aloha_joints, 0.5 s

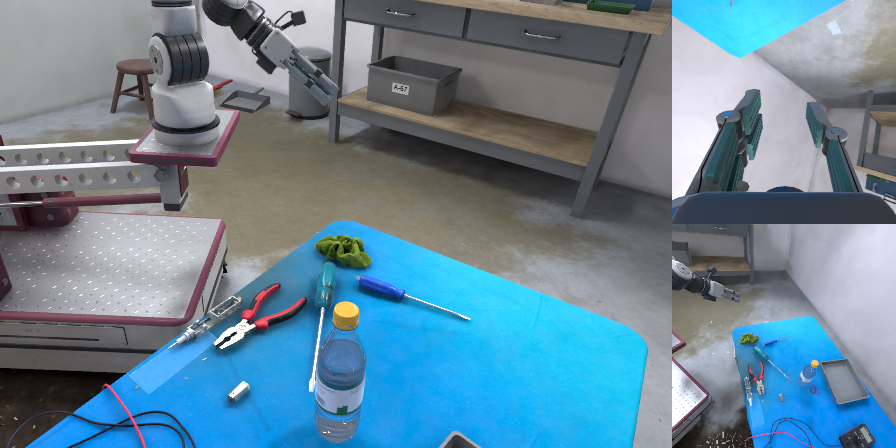R joints 47 -5 -6 143 84 36 39, 715 -221 380, 77 -3 -64, -19 94 -27, 45. Torso joints 142. Camera 726 -1225 680, 3 85 -52, 100 0 6
[0.825, -0.087, -0.101, 2.498, 1.463, 0.636, 0.674, 0.38, 0.142]

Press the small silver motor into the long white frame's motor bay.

[0.847, 0.118, -0.146, 2.383, 1.530, 0.364, 0.329, 0.37, 0.142]
